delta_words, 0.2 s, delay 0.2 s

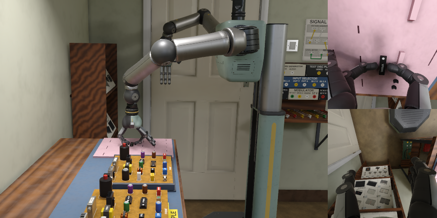R 12 215 1995, 0 100 0, 0 0 -100, 126, tips 0 -75 145, 23 74 147, 0 74 147, -23 74 147. L -143 464 1477, 0 100 0, -100 0 -4, 19, tips 0 19 129, 23 -102 129, 0 -17 130, -23 -103 129. Base. Camera 1237, 0 19 98, 100 -1 0

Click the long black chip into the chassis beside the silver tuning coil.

R right 0 L down 1 near 1 tipaway 0 close 13t500494500i500500500m500507500r500500500 B500500500
